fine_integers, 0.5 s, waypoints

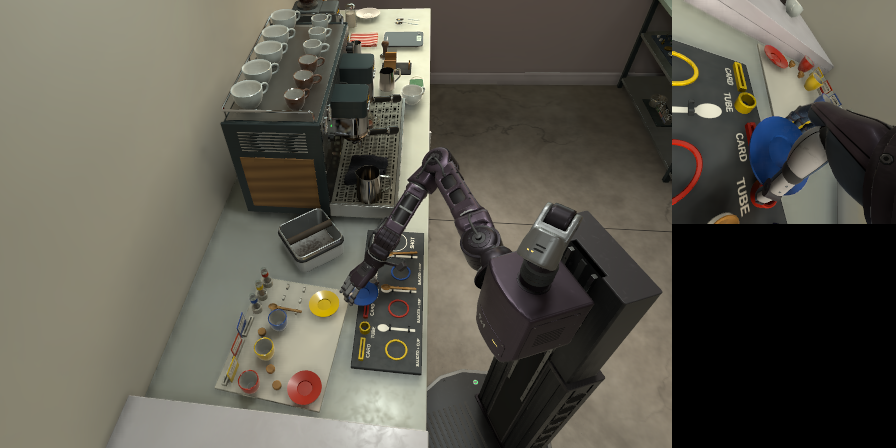R 340 -312 27, 3 1 -100, 94 35 3, 81, tips 11 -14 101, 18 90 102, 3 90 102, -11 86 101, -24 95 80. Base. Camera 539 436 1208, -12 -66 -74, -96 27 -8
33968,-31224,2730,17830,25596,383,8060,1073,-1444,10129,1849,8997,10227,256,9000,10203,-1131,8596,10123,-2389,9519,8044,0,0,0

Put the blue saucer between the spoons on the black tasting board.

23064,-36030,2949,19967,23969,398,7697,929,-902,10279,1850,8698,10380,231,8699,10228,-1141,8108,10186,-2382,9533,8047,-6,-2,0
